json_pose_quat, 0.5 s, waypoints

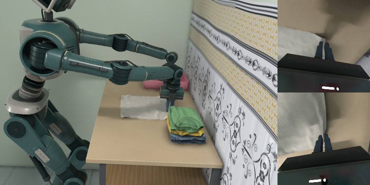R 610 -54 36, -1 14 -99, 100 -5 -2, 8. L 621 171 34, -10 -5 -99, 99 -5 -10, 8. Base. Camera 341 -1385 646, 8 93 -37, 100 -6 6
{"right": {"position": [0.610, -0.054, 0.036], "rotation": [0.056, -0.724, -0.686, -0.046], "gripper": 0.008}, "left": {"position": [0.621, 0.171, 0.034], "rotation": [0.016, -0.724, -0.687, 0.057], "gripper": 0.008}, "base": [0.000, 0.000, 0.000]}

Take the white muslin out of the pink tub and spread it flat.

{"right": {"position": [0.620, -0.054, 0.037], "rotation": [0.051, -0.722, -0.688, -0.051], "gripper": 0.030}, "left": {"position": [0.629, 0.169, 0.035], "rotation": [-0.002, -0.726, -0.687, 0.038], "gripper": 0.030}}
